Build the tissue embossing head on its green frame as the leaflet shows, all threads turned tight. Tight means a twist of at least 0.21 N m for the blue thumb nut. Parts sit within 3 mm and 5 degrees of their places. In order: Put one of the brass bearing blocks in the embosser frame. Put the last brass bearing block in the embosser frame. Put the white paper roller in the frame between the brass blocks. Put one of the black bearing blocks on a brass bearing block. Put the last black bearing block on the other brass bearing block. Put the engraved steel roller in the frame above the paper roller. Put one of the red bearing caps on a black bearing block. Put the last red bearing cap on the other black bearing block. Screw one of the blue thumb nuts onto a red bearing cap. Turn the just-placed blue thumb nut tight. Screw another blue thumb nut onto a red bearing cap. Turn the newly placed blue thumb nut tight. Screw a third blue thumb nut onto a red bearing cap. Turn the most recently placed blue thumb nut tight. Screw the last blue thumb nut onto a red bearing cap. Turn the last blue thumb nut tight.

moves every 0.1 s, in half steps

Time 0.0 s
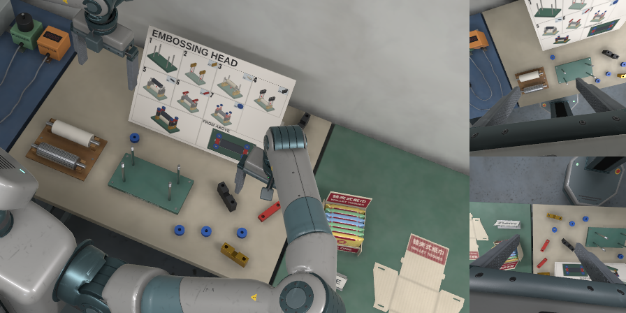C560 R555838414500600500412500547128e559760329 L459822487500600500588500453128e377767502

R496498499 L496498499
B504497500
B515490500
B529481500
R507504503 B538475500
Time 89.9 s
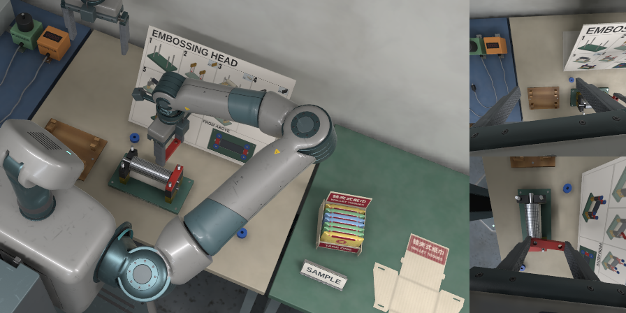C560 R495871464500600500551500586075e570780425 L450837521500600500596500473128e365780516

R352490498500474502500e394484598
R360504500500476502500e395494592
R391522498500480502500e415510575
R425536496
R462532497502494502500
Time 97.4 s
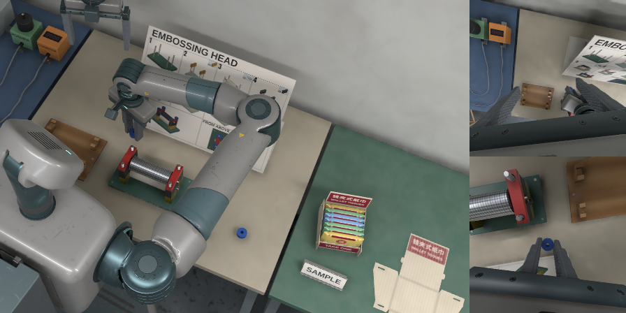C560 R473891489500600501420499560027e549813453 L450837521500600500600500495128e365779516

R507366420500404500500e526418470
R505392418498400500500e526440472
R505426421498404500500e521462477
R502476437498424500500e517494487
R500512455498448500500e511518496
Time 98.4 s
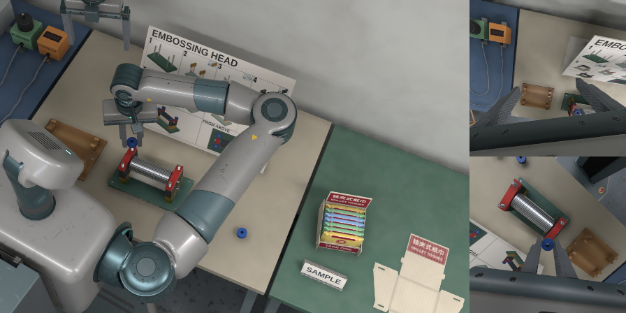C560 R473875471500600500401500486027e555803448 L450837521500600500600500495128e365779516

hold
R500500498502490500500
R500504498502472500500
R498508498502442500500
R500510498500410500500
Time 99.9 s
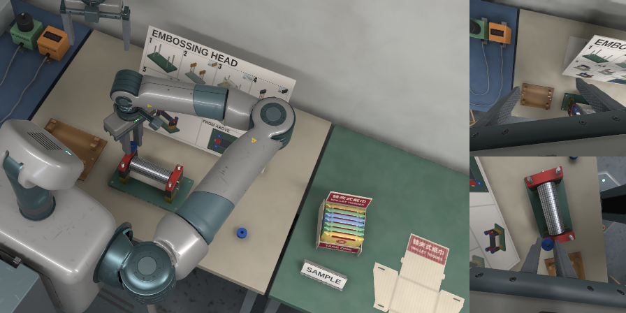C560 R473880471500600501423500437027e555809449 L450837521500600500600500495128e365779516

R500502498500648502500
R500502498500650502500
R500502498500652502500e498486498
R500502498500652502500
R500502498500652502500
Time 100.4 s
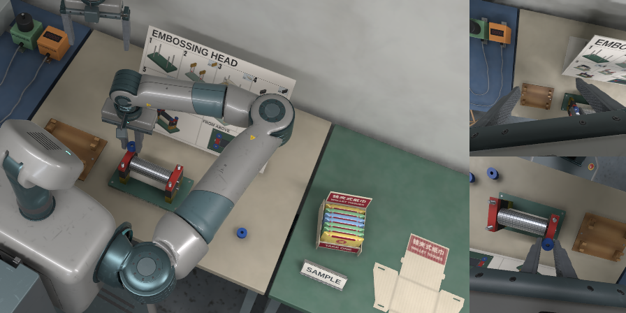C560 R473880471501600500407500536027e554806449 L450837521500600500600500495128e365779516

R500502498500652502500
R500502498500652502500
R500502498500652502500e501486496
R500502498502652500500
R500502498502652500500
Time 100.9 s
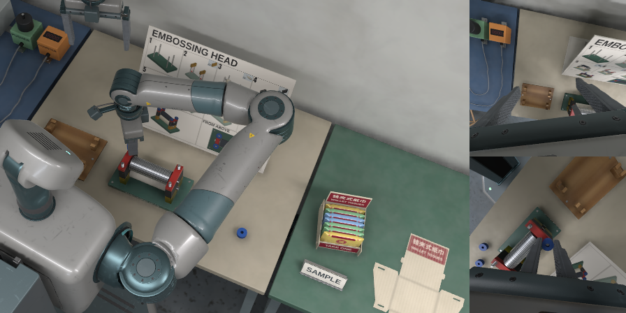C560 R473880471500600500485501599027e554802448 L450837521500600500600500495128e366779516

R500502498502652500500
R500502498502652500500e501484496
R500502498502652500500
R500502498502652500500
R500502498500652500500e499478496
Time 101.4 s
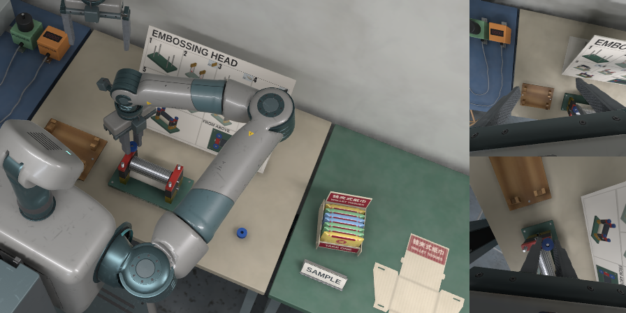C560 R473880471499600500579501561027e554799448 L450837521500600500600500495128e366779516

R500502498500652500500
R500502498500652500500
R500500498500652500500
R500500498500652500500
R500500498500652500500e490474498
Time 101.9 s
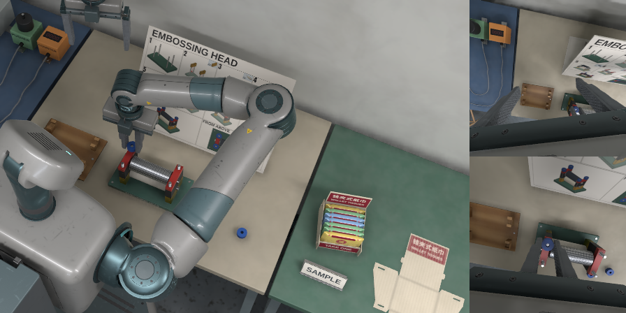C560 R473880471499600500592501460027e553794447 L450837521500600500600500495128e366779516

R500500498500650500500
R500500498500650500500
R500500498500650500500
R500500498500636500500e490476498
R500500498500594500500
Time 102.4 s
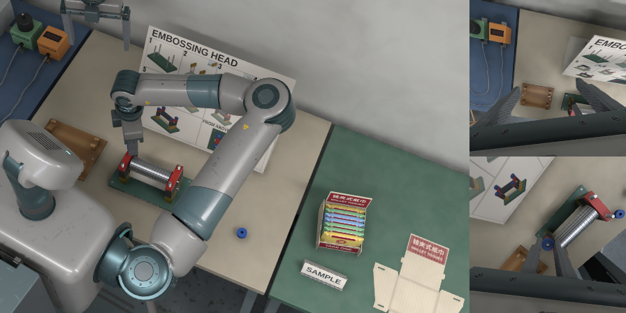C560 R473880471500600501513501401027e551788446 L450837521500600500600500495128e366779516

hold
hold
hold
hold
R500500498500454500511
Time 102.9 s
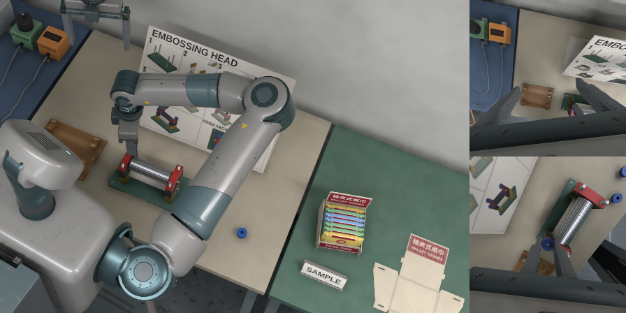C560 R473880471500600501500501400027e550786446 L450837521500600500600500495128e366779516

R500500498500406500500
R500500498500368500500
R500498498500356500500e509530504
R501498496500352500500
R501498496500352500500
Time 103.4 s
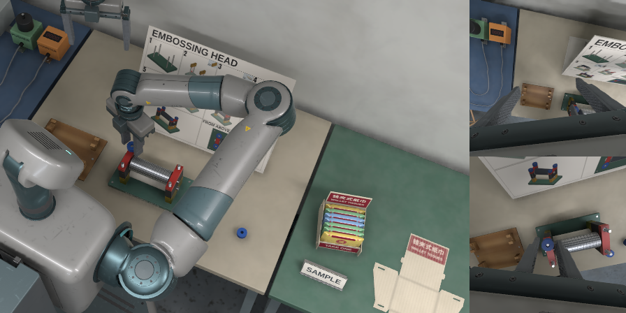C560 R473880471500600500579500439038e552791447 L450837521500600500600500495128e365779516

R501500496500352500500
R500500498500352500500e507528503
R500500498502352500500
R500500498502352500500
R500498498502352500500
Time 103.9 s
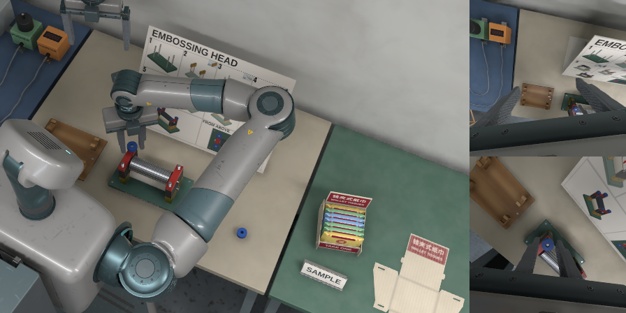C560 R473880471500600500592500538038e553797448 L450837521500600500600500495128e365779516

R500498498500352500500e504520503
R501498496500352500500
R500498498500352500500
R500498498502352500500
R500500498502352500500
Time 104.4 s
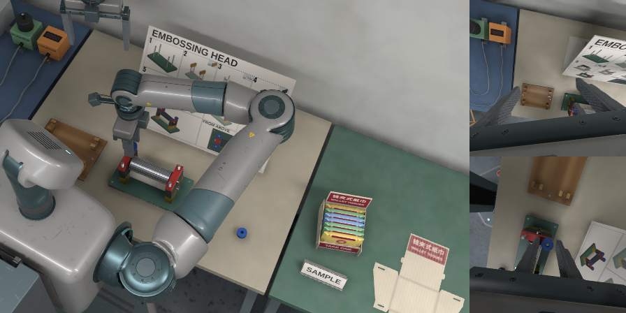C560 R473880471500600500513500599038e554801448 L450837521500600500600500495128e365779516

R501500496502352500500e504522501
R501498496500352500500
R501498496500352500500
R500500498500354500500e500516502
R500500498502352500500
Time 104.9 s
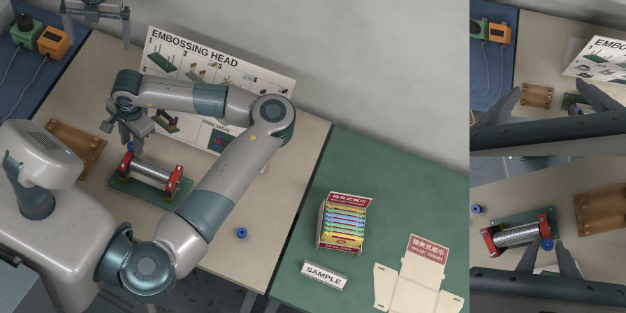C560 R473880471499600500420500561038e555805448 L450837521500600500600500495128e365779516

R500498498502352498500
R501498496502352500500
R500498498500352500500
R500500498500352500500e500518502
R500498498500352498500
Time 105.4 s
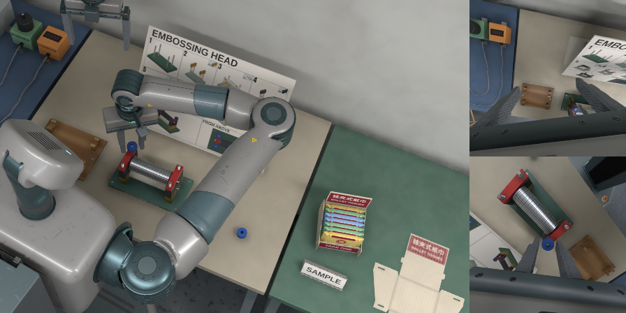C560 R473880471499600500408499461038e555809449 L450837521500600500600500495128e365779516

R501498496502352498500
R501498496502368500500
R501500496500446500500e500504500
R500500498500538500462
R500498498500608500500
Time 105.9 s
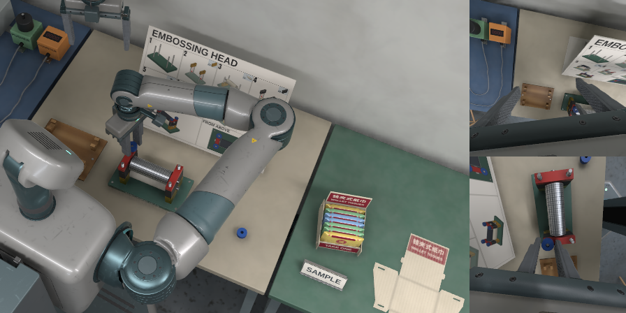C560 R473880471500600500434500425027e555810449 L450837521500600500600500495128e365779516

R500498498500640500500
R500498498500648500500e500486498
R500498498500650500500
R500498498500650500500
R500498498500652500500
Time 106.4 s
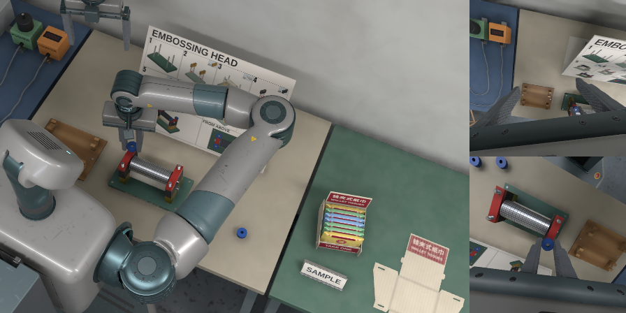C560 R473880471500600500402500519027e555807449 L450837521500600500600500495128e365779516

R500498498500652500500e496484499
R500498498500652500500
R500498498500650500500
R500498498500650500500e498482498
R500498498500650502500
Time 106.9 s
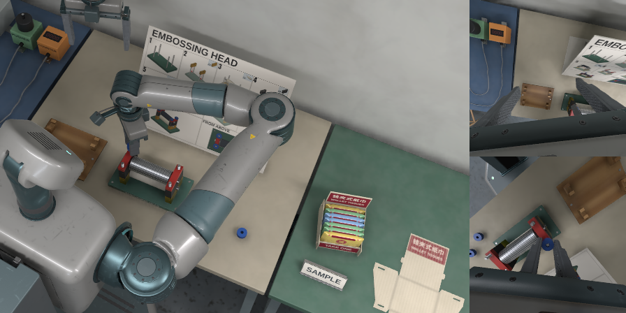C560 R473880471500600500470500595027e554804448 L450837521500600500600500495128e365779516

R500498498500652502500
R500498498500652502500e496482497
R500498498500650502500
R500498498500650502500
R500498498500650502500
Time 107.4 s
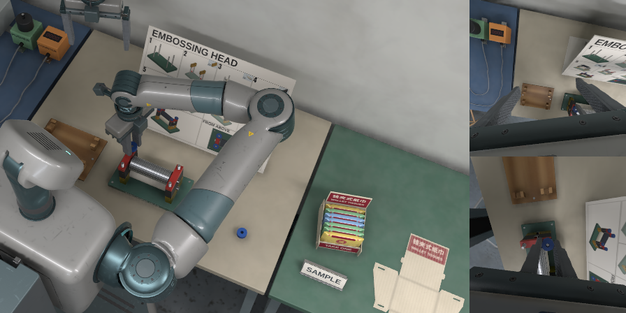C560 R473880471500600500569500573027e554800448 L450837521500600500600500495128e365779516

R500498498500652502500e499480496
R500498498500652502500
R500498498500652502500
R500498498500650502500
R500498498500650502500e497478495
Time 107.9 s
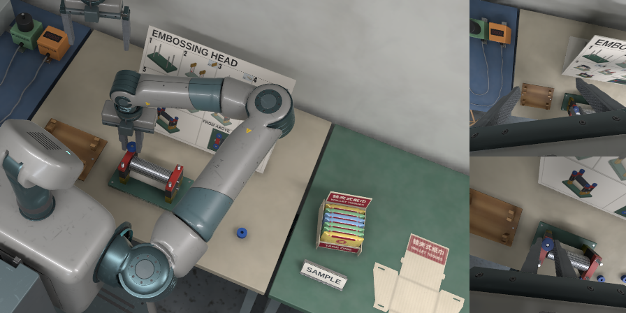C560 R473881471500600500597500475027e553795448 L450837521500600500600500495128e366779516

R500498498500650502500
R500498498500650500500
R500498498500650500500
R500498498500648500500
R500498498502584500500
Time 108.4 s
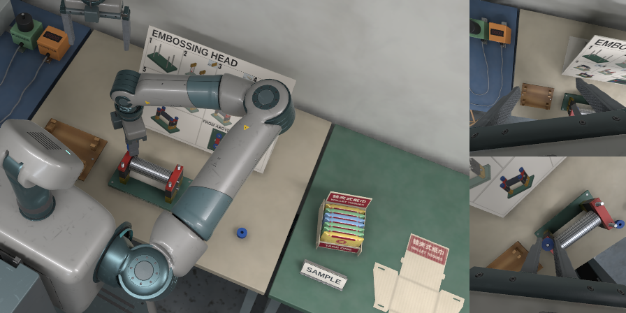C560 R473881471500600500526500403027e551790447 L450837521500600500600500495128e366779516

R500498498502492500512e502502498
R500498498502410500500e506516501
R500498498502366500500
R501498496500352500500
R501498496500350500500
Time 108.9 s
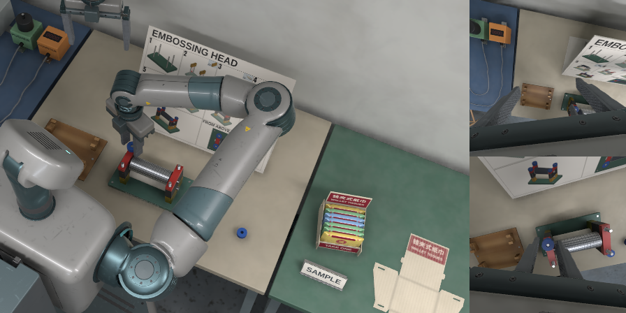C560 R473880471500600500579500439039e552792447 L450837521500600500600500495128e365779516

R500500498500350500500e507528503
R500498498502350500500
R500498498502350500500
R501498496502350500500
R500498498500350500500e508524501
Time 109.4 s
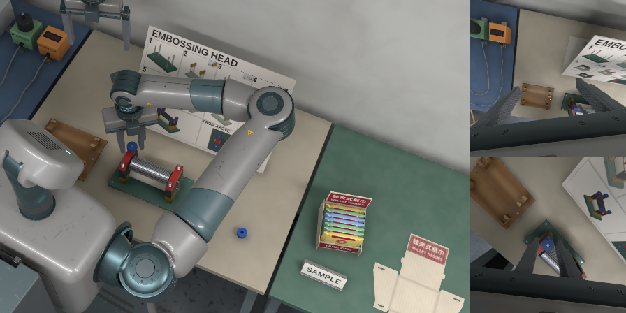C560 R473880471500600500592500539039e553798448 L450837521500600500600500495128e365779516

R502498498500348500500
R500498498500348500500
R500498498502350500500e504518501
R501498496502350500500
R501498496502350500500
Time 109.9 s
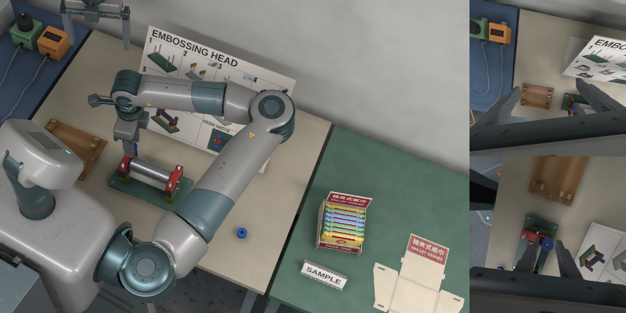C560 R473880471500600500510500600039e554801448 L450837521500600500600500495128e365779516

R501498496500350500500
R500498498500350500500
R500498498500350500500e504518501
R500498498500348500500
R500498498502348500500
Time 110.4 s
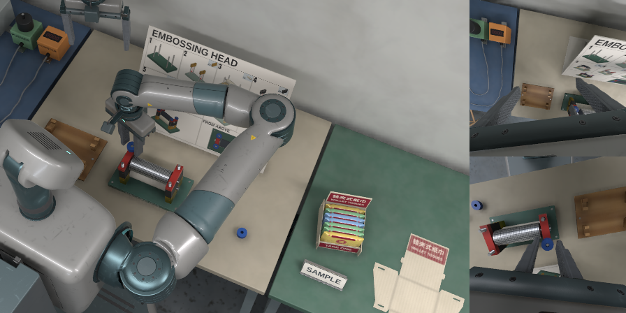C560 R473880471499600500417500556039e555805448 L450837521500600500600500495128e365779516

R500498498502348500500
R501500496502350500500e502516500
R501500496502350498500
R501498496502350498500
R500498498500350498500
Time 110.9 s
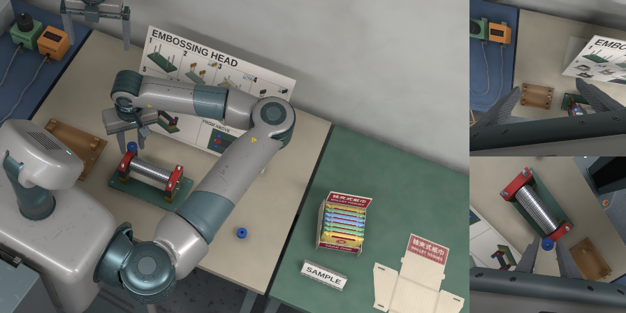C560 R473880471500600500411500455039e555809449 L450837521500600500600500495128e365779516

R500498498500350500500
R500500498500370500500e502512500
R502500498500416500500
R502498498
hold
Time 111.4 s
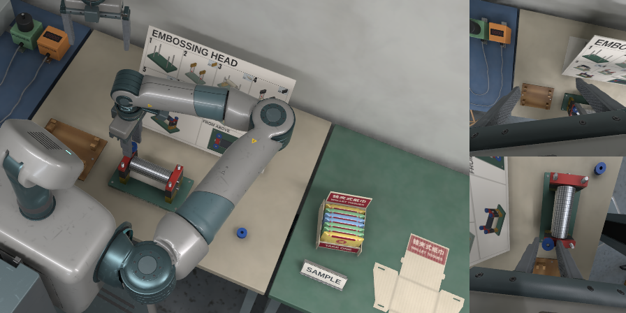C560 R473880471500600500460500409039e555811449 L450837521500600500600500495128e365779516

R501498496502496500500
hold
hold
R500498498500548500462
R500498498500596500500
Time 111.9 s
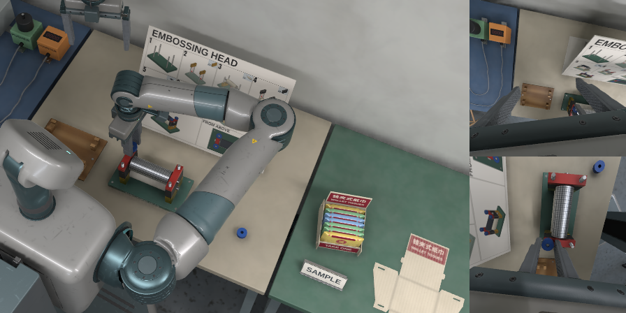C560 R473880471500600500450500413026e555810449 L450837521500600500600500495128e365779516

R500498498498634500500
R500498498500646500500e498488500
R500498498500650500500
R500498498500650500500
R500498498500652500500e500484498
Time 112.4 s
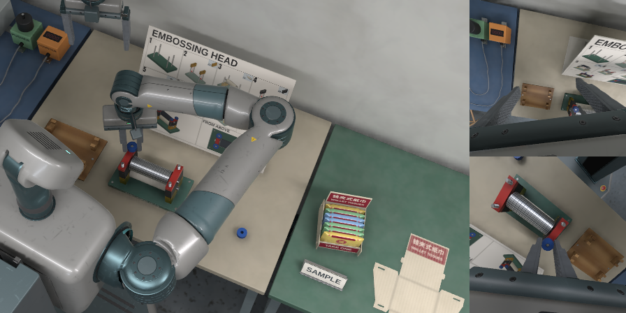C560 R473880471500600500400500498026e555808449 L450837521500600500600500495128e365779516

R500498498500650500500
R500498498500652502500
R500498498500650502500e501484496
R500498498500650502500
R500498498500650500500
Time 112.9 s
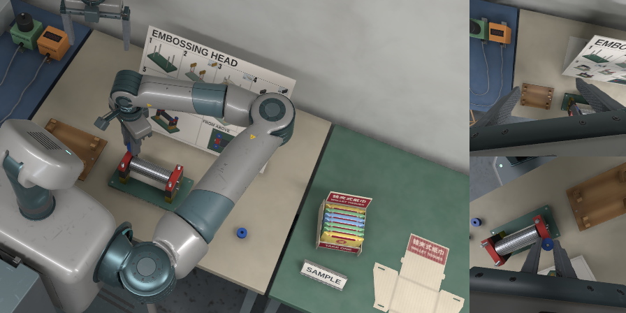C560 R473880471500600500450500587026e554804448 L450837521500600500600500495128e365779516

R500498498500652500500
R500498498500652500500e498484498
R500498498500652500500
R500498498500650500500
R500498498500650500500e498480498
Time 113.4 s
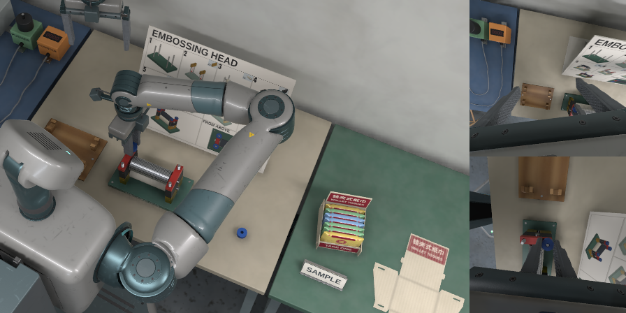C560 R473880471500600500552500585026e554801448 L450837521500600500600500495128e365779516

R500498498500650500500
R500498498500650500500
R500498498500652502500e499482496
R500498498500652502500
R500498498500652502500
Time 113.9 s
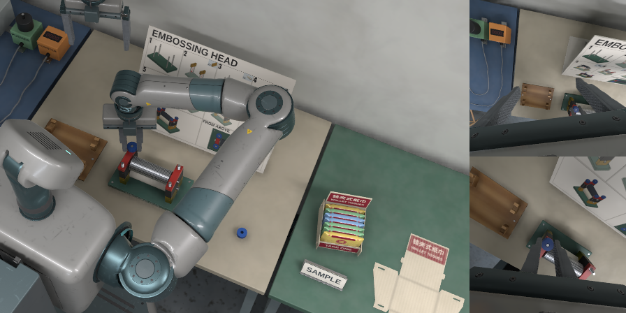C560 R473881471500600500600500495026e553796448 L450837521500600500600500495128e365779516

R500498498500650502500e497478495
R500498498500650500500
R500498498500650500500
R500498498500650500500
R500498498500648500500e493476497
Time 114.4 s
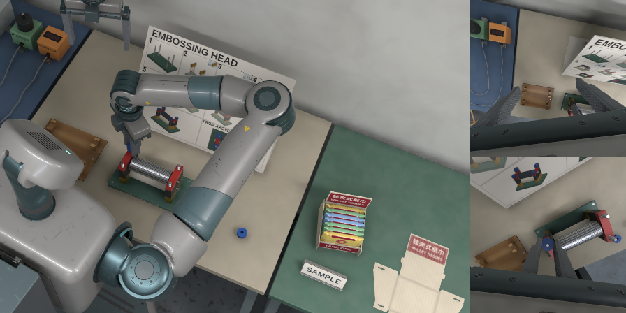C560 R473881471500600500545500410026e552792447 L450837521500600500600500495128e365779516

R500498498500586500500
R500498498500496500512
R500498498500416500500
R500498498500374500500
R501498496502360500500e508526501
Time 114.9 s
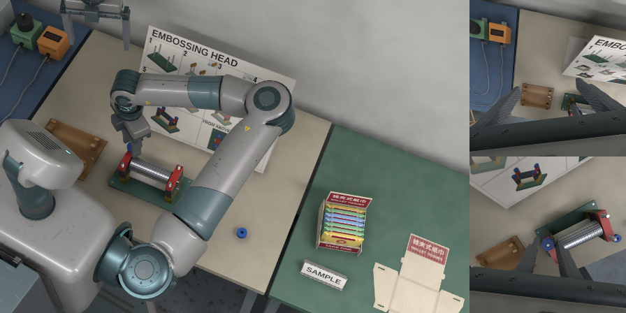C560 R473880471500600500561500421038e552792447 L450837521500600500600500495128e365779516

R501498496502358500500
R501498496502356500500
R500498498500358500500
R500498498500358500500e506524503
R500498498500358500500
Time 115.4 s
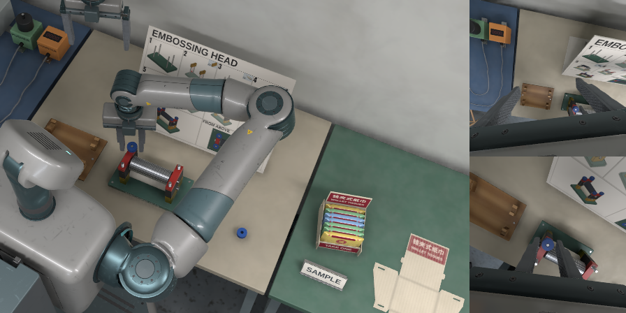C560 R473880471500600500599500510038e553797448 L450837521500600500600500495128e365779516

R500498498502356500500
R501498496502356500500
R501498496502356500500e504518501
R500498498500358500500
R500498498500358500500
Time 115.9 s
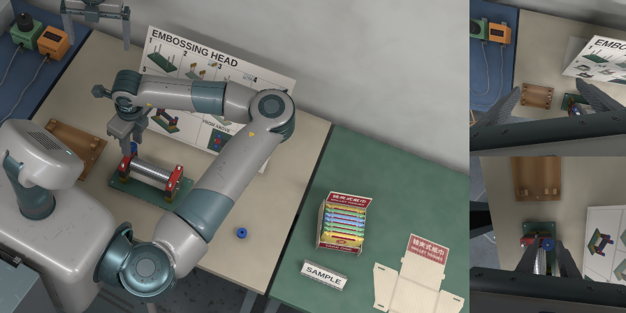C560 R473880471500600500544500590038e554800448 L450837521500600500600500495128e365779516

R500500498500358500500
R501500496500358500500
R501498496502360500500e504520501
R501498496502422500500
R500498498500508500462
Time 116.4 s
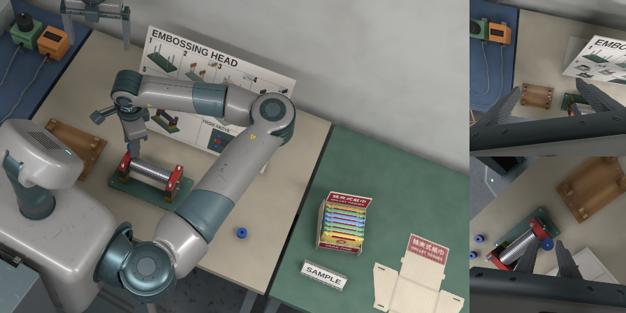C560 R473880471499600500461499592038e555804448 L450837521500600500600500495128e365779516

R500498498500586500500
R500498498500626500500e496486499
R500498498500640500500
R500498498500642500500e496478497
R500498498500644500500
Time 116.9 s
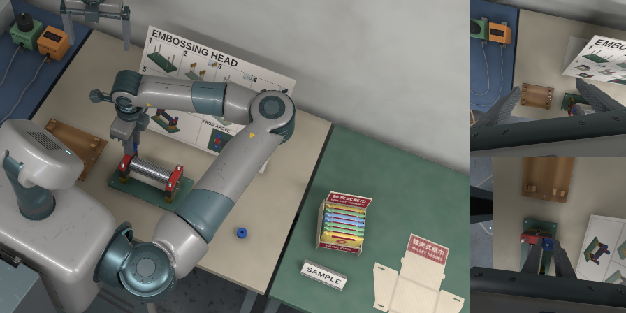C560 R473880471500600500546500589025e554802448 L450837521500600500600500495128e365779516

R500498498500644500500
R500498498498644500500
R500498498498642500500e498480498
R500498498500642502500
R500500498500642500500
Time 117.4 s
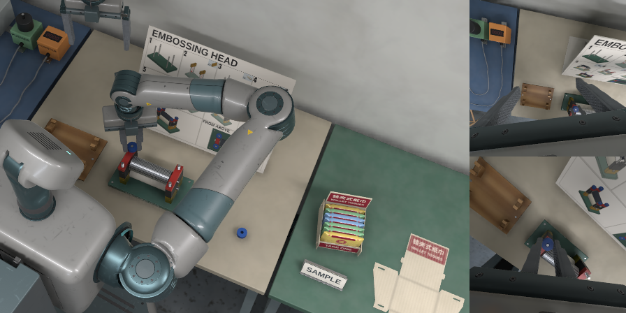C560 R473880471500600500600500508025e553797448 L450837521500600500600500495128e366779516

R500500498500644500500
R500500498500642502500e494480497
R500500498500622502500
R500498498500486500500
hold
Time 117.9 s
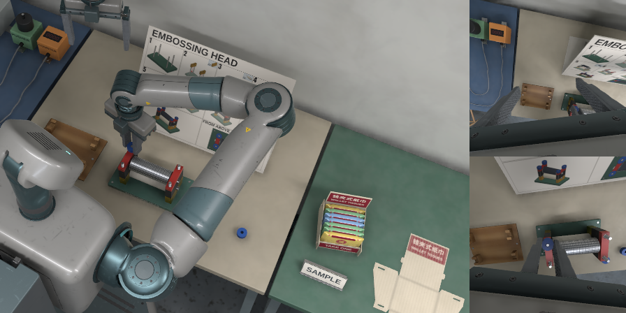C560 R473880471500600500583500444025e552793447 L450837521500600500600500495128e366779516

hold
hold
hold
R500498498500496500513
hold
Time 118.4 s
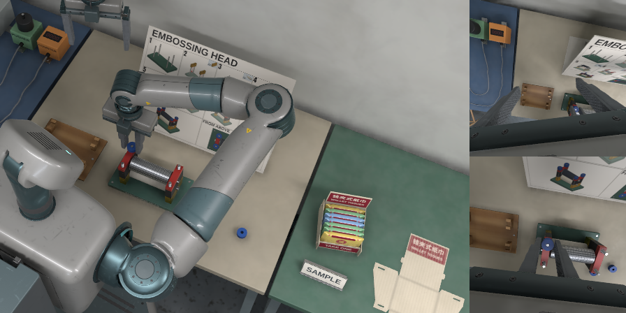C560 R473880471500600500593500464038e553795447 L450837521500600500600500495128e365779516

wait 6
R501500496
hold
hold
R503472493502498500500
R510446488502490500506
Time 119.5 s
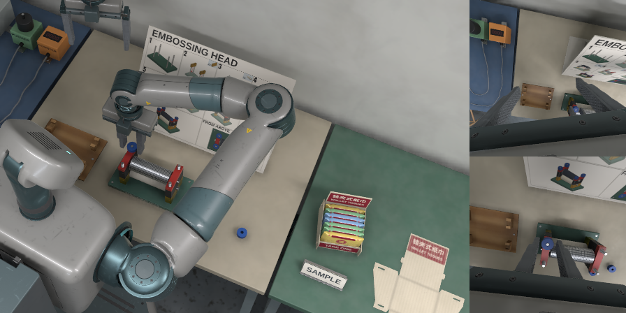C560 R473879471500600500594500466038e553795447 L450837521500600500600500495128e365779516

R535434468502462500500
R561444446500432500500
R589468425498406500500
R611490417500394498500
R624510416500390498500
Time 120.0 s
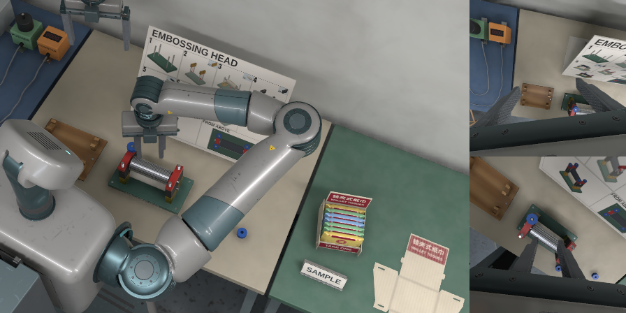C560 R489871459500600501598500518044e566792435 L450837521500600500600500495128e366779516

R629522419500388498500e613548377
R631530423498390498500e609554366
R632536427498390498500e601556354
R629542433498392498500e592562348
R624544436498392498500e575560349
